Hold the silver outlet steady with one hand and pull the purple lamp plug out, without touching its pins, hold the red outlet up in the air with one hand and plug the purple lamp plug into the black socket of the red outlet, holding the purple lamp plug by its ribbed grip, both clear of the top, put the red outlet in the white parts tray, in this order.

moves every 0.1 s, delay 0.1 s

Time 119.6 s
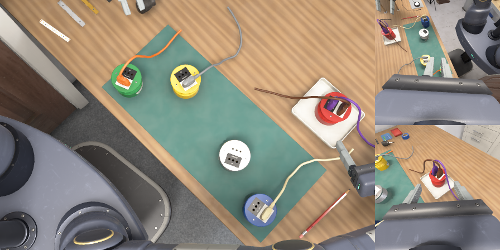C579 R594722286482556581598500521083e537651224 L474680340526569433407500463017e396622336

hold
hold
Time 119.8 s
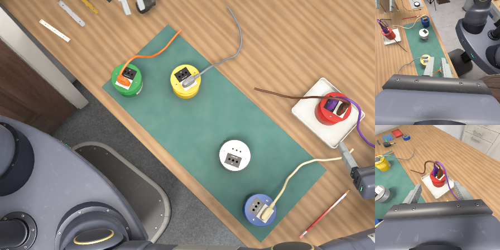C579 R594722286482556581598500521083e537651224 L475680340526569433407500463017e396622336

hold
hold
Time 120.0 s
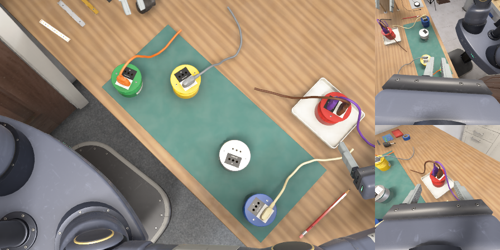C579 R594722286482556581598500521083e537652224 L475680340526569433407500463017e396622336

hold
hold
